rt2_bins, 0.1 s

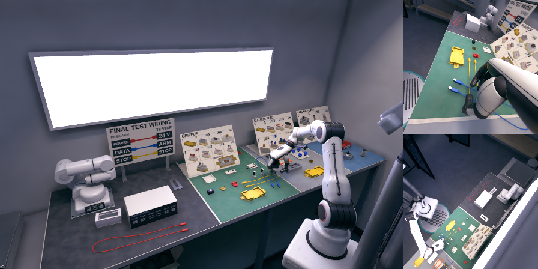R 451 -348 64, -15 14 -98, 70 71 -1, 13, tips 24 41 155, 25 89 157, 9 62 105, -14 57 94, -30 56 85. Base. Camera 27 937 921, 59 -69 -42, -76 -65 2

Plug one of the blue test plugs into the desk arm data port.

0 128 129 126 128 129 130 234 128 129 128 128 128 128 128 128 128 128 128 128 128 128 128 128 128 128
